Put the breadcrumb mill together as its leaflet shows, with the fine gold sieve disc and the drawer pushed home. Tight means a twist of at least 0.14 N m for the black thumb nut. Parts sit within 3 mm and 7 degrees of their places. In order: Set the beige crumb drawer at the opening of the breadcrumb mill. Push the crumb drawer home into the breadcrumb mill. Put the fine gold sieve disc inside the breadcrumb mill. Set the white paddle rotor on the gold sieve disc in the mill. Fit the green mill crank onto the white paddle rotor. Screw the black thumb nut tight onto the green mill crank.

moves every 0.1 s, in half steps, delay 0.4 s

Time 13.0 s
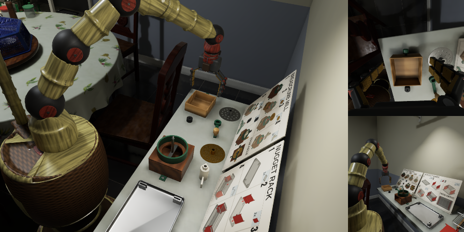C541 R546688512500600499588500452132e462571469

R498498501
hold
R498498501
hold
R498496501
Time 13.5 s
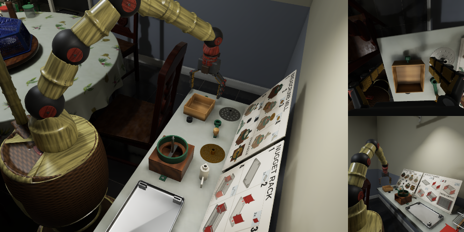C541 R546689511500600500588500452132e462571469

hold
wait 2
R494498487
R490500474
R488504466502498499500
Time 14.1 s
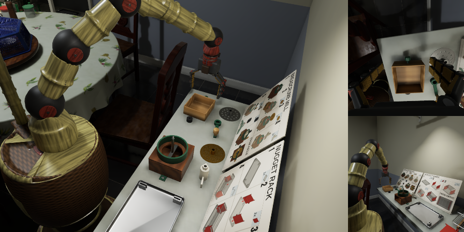C541 R546689512500600500588500452132e462571469

R487510467
R492518477
R496526491
R497528499
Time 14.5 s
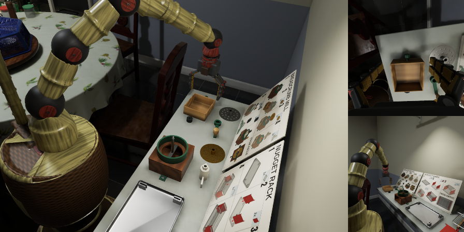C541 R545690508500600500588500452132e462570468

R498522501
R496510500
R496500500
hold
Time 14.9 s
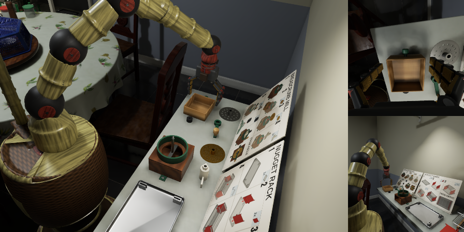C541 R544695504500600500588500453132e462570466

R497496499500500500467
hold
hold
hold
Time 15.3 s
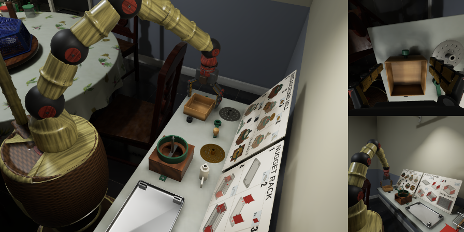C541 R544698504500600500588500453132e463571466

hold
hold
hold
hold
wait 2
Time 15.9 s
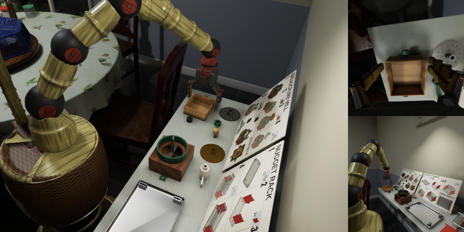C541 R544698504500600500588500453125e463572466

hold
hold
hold
hold
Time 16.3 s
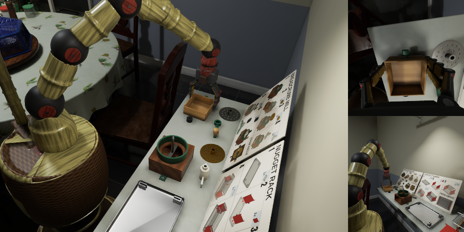C541 R544698504500600500588500453110e463572466

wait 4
R494480501500498500500
R485462500500494500500
R462446504499484498500
R437444507500474500500
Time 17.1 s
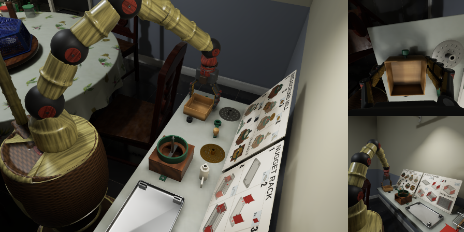C541 R544698504500600500588500453110e463572466

R425440511500468500500
R422442508498466501500
R423452501499466503500
R425464491499466503500
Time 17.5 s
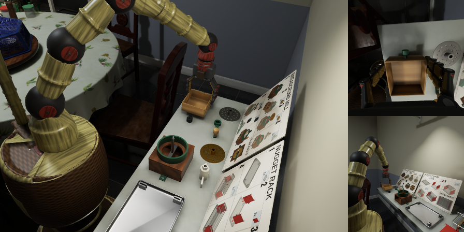C541 R539690505501600500592499460110e458567465

R427476477499464503500
R430486464499464503500
R433498452499466503500
R435510442498466501500
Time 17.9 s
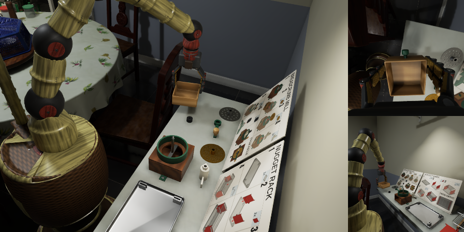C541 R522679506501600501599499485110e444557462

R436518435498466501500
R437520430500466500500
R436522429499466503500
R437522428498466501500
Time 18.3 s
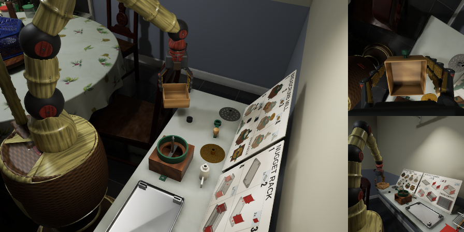C541 R507678498501600500599499512110e432550456

R438524429498466501500
R438522429498466501500
R442520428498466501500
R447518423498464501500
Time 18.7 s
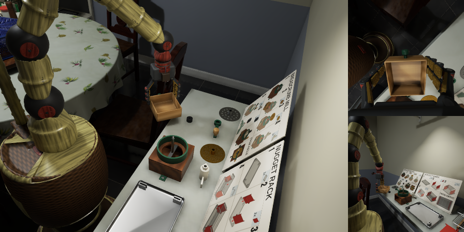C541 R494683483500600501593499537110e422547448

R451516419498464501500
R455516417497466499500
R461512417497466499500
R464510413496466502500
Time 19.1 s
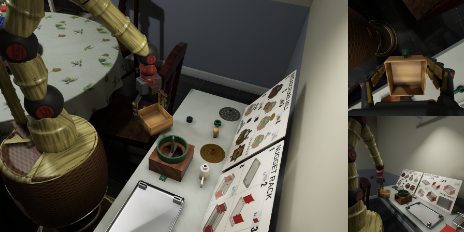C541 R481689468500600501580499561110e413545442

R470508412496468502500
R476508416497470499500
R481506432497476499500
R487502453496482500500
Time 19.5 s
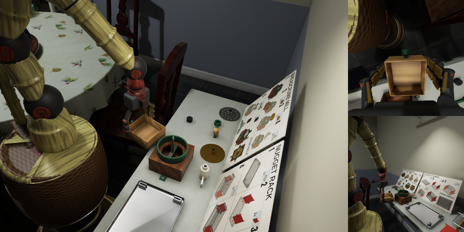C541 R471693450500600502560499580110e405544437

R493498477
R498496492
hold
hold
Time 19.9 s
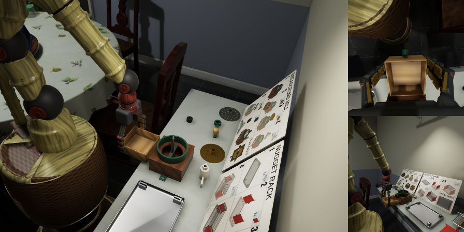C541 R466695434500600502543498590110e402544434

hold
hold
R501498497
hold
hold
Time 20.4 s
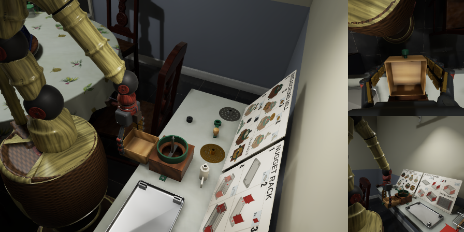C541 R466695432499600500541500591110e401544434

hold
R505498497
R514498496499500498500
R517498494
R515496495
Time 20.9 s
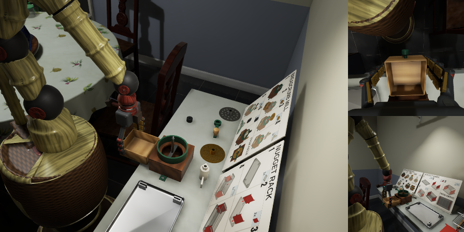C541 R466695432499600500541500591110e402544434

R513496494
R510498493
R506498495
hold
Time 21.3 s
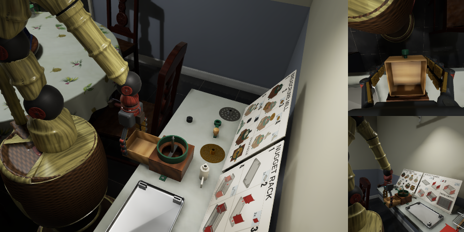C541 R469695431500600500541500591110e404544434

hold
hold
hold
R511496495
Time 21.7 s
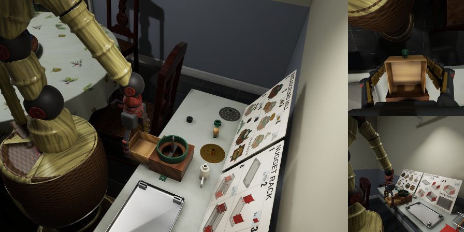C541 R472695430500600500541500591110e407544433

R525496488
R536498483
R539498480
R535498481
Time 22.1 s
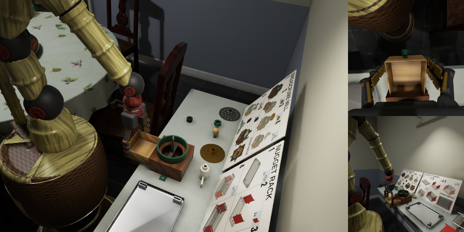C541 R472695430500600500541500591110e406544433

R531496486
R524498489
R517498490499500498512
R510498493
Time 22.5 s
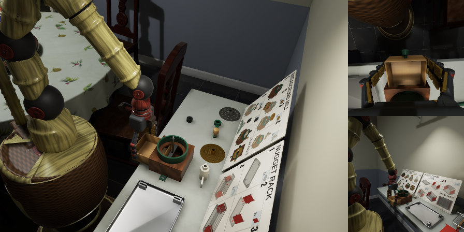C541 R480695427500600500541500591110e413545432

hold
hold
hold
hold
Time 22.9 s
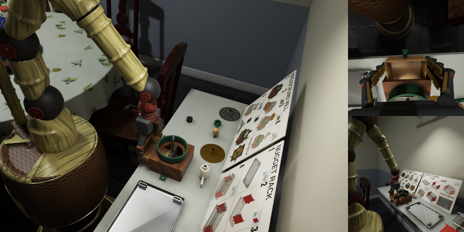C541 R485696424500600500541500591110e418546431

hold
hold
hold
hold
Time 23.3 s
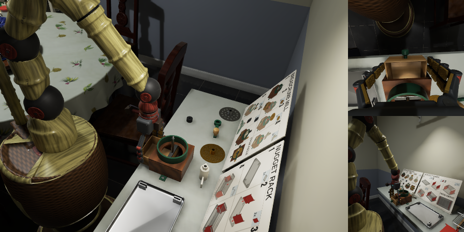C541 R485696424500600500541500591122e418546431

R496496502
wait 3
R483496506497500488500
R468496513492498477500
R457492516486498471500
R455492517486500469500
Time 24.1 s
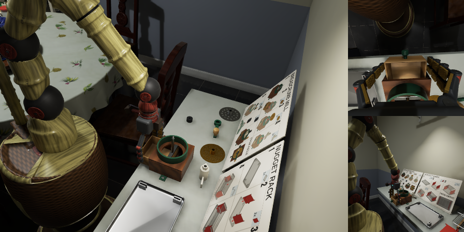C541 R485695424500600500541500591122e418546431

R459492517487500468500
R466494516490500474500
R480496509495500485500
hold
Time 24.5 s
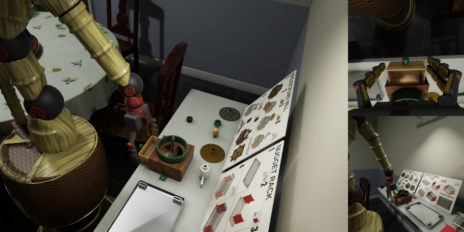C541 R479695427517598492540500592122e406545433

hold
R502500499501500502460
R499498498501500502460
R498496496500500500460
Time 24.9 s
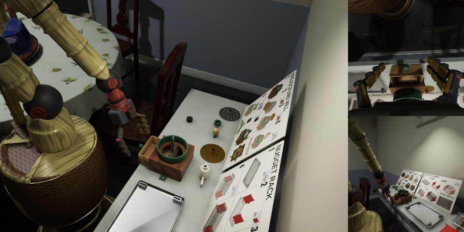C541 R473694430532594486540500592122e387548433

hold
hold
R500498500
hold
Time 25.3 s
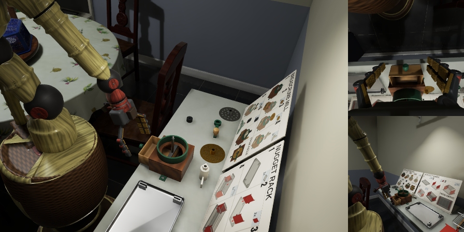C541 R473694430531594486540500592122e387548433

R499498498500500500460
R498498496500500500460
R497496499500500500460
R497496499500500500460
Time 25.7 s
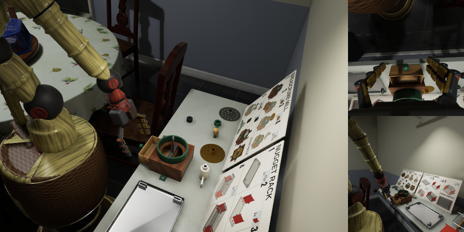C541 R473695430532594486540500592117e387548433

R499498498500500500463
hold
hold
hold
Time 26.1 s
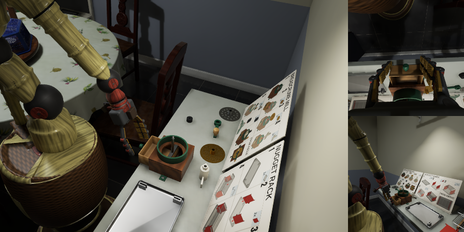C541 R473694430531594486540500592083e387548433

hold
R500496496
R504494485
R512490474e504498503
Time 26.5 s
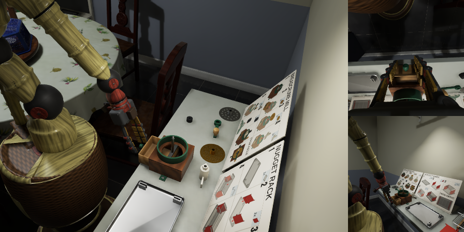C541 R473695430531594486540500592050e387548433

R528492471e516504501
R541496474e534504502
R542498481e539500499
R536496483e535498499
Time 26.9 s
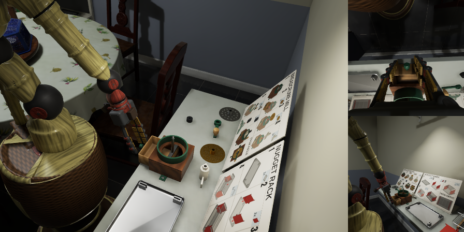C541 R474694428531594486540500592050e387547434

R526496485e526500499
R516496488e517500499
R508496494e508502498
Re502502499
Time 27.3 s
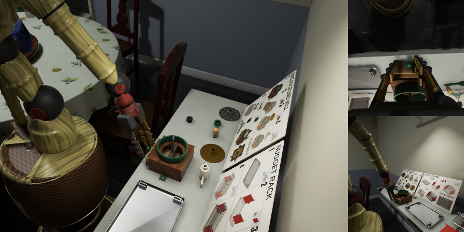C541 R482694423531594486540500592050e394548434

hold
hold
R491482504
R482464508
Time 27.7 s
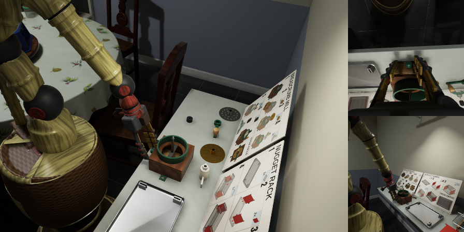C541 R485694421531594486540500592050e398547434

R485448516502498499500
R499436522502496499497
R521424530501492502500
R541416536501488502500
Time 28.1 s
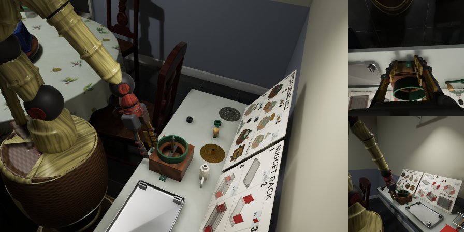C541 R484691422531594486540500592050e396547434

R555414536501488502500
R561418536501488502496
R575438529501484502500
R589464520501484502500
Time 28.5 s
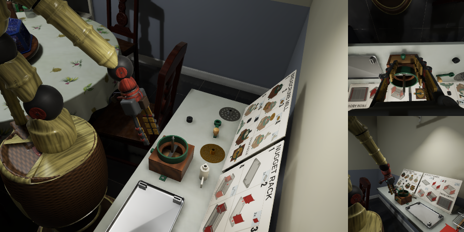C541 R486677428532594488536500593050e385545434

R596502508501484502500
R598532496502486499500
R591552486502486499500
R585560483502488499500
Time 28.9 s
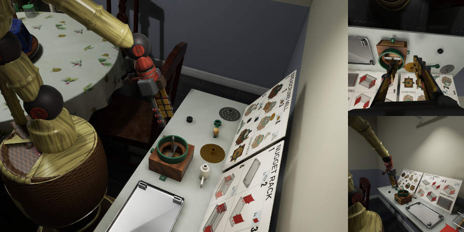C541 R501662435532594491526500597046e388543434

R581562484501488497500
R581562484499488498500
R579560485499490498500
R573556486499490498500
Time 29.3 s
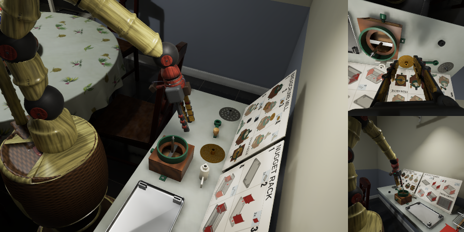C541 R522670434531595495516500599046e411544435

R557544489499492498500
R536528492501494497500
R515512495
hold
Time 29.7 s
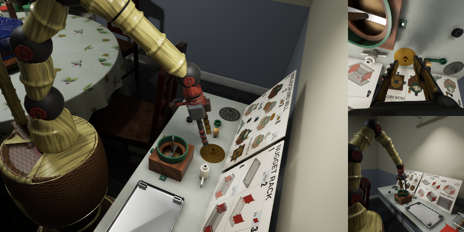C541 R540684431530595498508500600046e434551433

hold
R498498501499500498500
hold
R497504499500500500490
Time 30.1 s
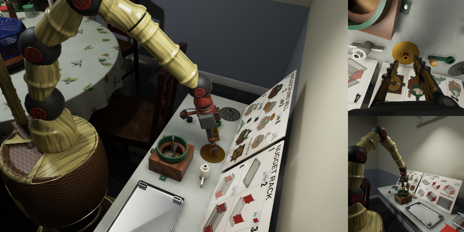C541 R547690429531595499504499600046e445557432

R493518499
R491530500
R494532501
R498522501
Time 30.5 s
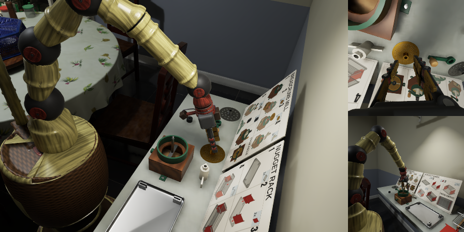C541 R548690429531595499504500600046e445557432

hold
hold
R496494500500500500473
hold
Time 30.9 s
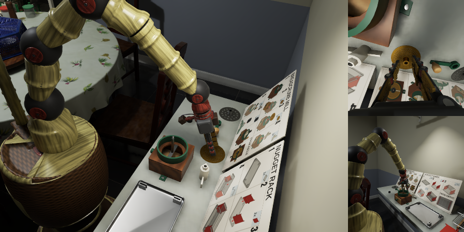C541 R547697429531595499504500600036e448559432

hold
hold
hold
hold
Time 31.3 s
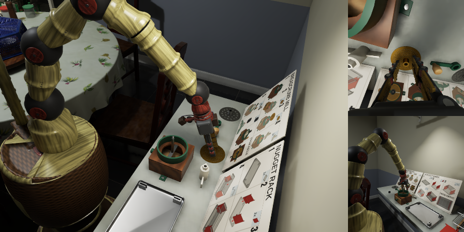C541 R547697429531595499504500600036e449559432

hold
hold
hold
hold
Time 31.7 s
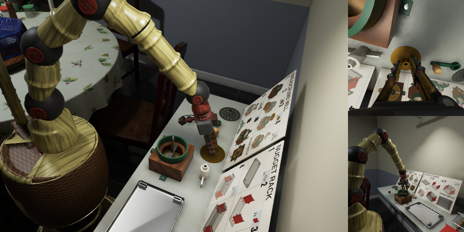C541 R547697429531595499504500600023e449560432

hold
hold
R497478499
R496458500
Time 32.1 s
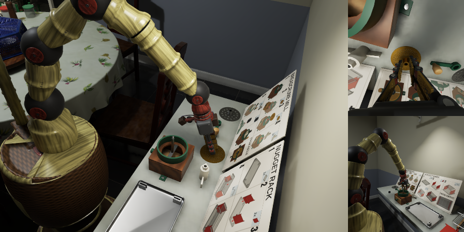C541 R547697429531595499504500600018e449560432

R489432496499502498500
R480416494500504500500
R474400492500504500500
R472394491500506500500
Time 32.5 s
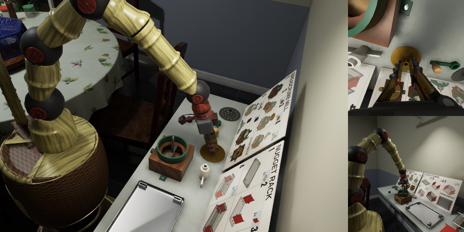C541 R547695429531595499504500600018e448559432

R473392490500506500500
R468394488501506502500
R453404484501506502500
R434420478500508500500
